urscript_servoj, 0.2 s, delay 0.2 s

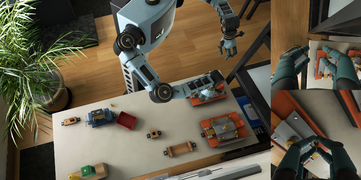R joints 63 16 -86 79 -115 81 -40, 462 -18 74, 0 0 -100, 23 -97 0, 0, tips 19 -6 131, 19 8 131, -19 9 131, -19 -5 131. L joints 30 57 -39 126 -128 93 19, 431 248 182, 28 0 -96, 82 -51 24, 33, tips 19 25 131, 19 -24 131, -19 -24 131, -19 24 131. Torso joints 831. Base. Camera 483 -593 1138, -32 30 -90, 78 63 -7
servoj([1.0939, 0.2767, -1.4962, 1.3730, -2.0029, 1.4206, -0.6962]) # right
rq_move(255) # right
set_thumb([0.019, -0.006, 0.131]) # right
set_index([0.019, 0.008, 0.131]) # right
set_middle([-0.019, 0.009, 0.131]) # right
set_ring([-0.019, -0.005, 0.131]) # right
servoj([0.5213, 1.0029, -0.6779, 2.1963, -2.2352, 1.6174, 0.3342]) # left
rq_move(180) # left
set_thumb([0.019, 0.025, 0.131]) # left
set_index([0.019, -0.024, 0.131]) # left
set_middle([-0.019, -0.024, 0.131]) # left
set_ring([-0.019, 0.024, 0.131]) # left
set_torso([0.831])
set_base([0.000, 0.000, 0.0000])

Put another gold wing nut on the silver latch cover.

servoj([1.0824, 0.2644, -1.5040, 1.3474, -2.0110, 1.4021, -0.7032]) # right
set_thumb([0.019, 0.005, 0.126]) # right
set_index([0.019, -0.010, 0.123]) # right
set_middle([-0.019, -0.007, 0.123]) # right
set_ring([-0.019, 0.009, 0.123]) # right
set_index([0.019, -0.025, 0.131]) # left
set_ring([-0.019, 0.025, 0.131]) # left
